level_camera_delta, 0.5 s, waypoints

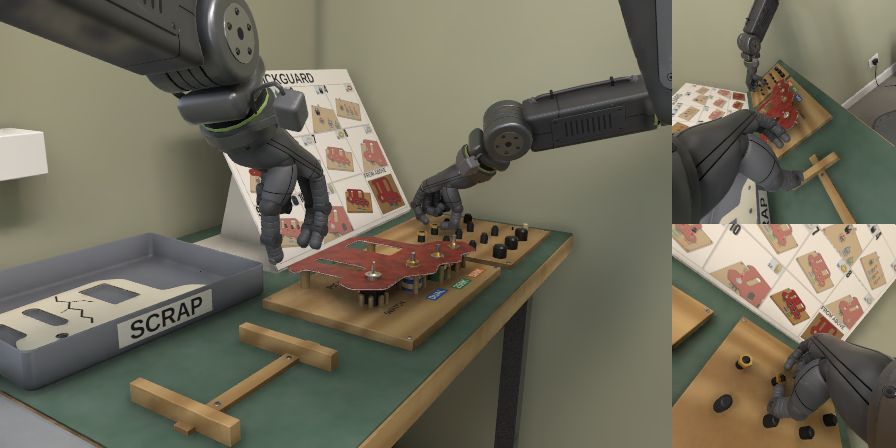R 164 267 954, -5 100 5, -70 -7 71, 13, tips 14 22 90, 14 57 92, 5 37 63, -8 33 55, -17 33 50. L -38 165 532, 0 100 0, -52 0 -85, 40, tips 13 -13 104, 20 -66 105, 6 -65 105, -8 -34 56, -18 -33 50. Base. Camera 273, 0 26 96, 100 -1 0

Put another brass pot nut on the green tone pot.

R500502500500500500491t500505500i501491500m500500500r500500500l500500500 L500500500500500500499t500500500i500501500m500499500r499500500l500500500
